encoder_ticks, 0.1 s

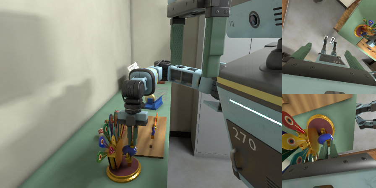R joints 121 66 -103 123 94 -75 -12, 412 -271 135, 6 16 -98, -93 37 0, 8. L joints 151 23 -81 88 -50 113 -103, 365 94 486, 0 0 -100, 0 -100 0, 110. Torso joints 462. Base. Camera 503 379 525, -18 -94 -28, -98 20 -1
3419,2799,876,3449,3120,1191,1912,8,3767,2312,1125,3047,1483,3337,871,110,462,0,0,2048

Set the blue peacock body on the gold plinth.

3411,2798,873,3445,3118,1197,1909,0,3766,2311,1124,3045,1482,3337,870,110,462,0,0,2048
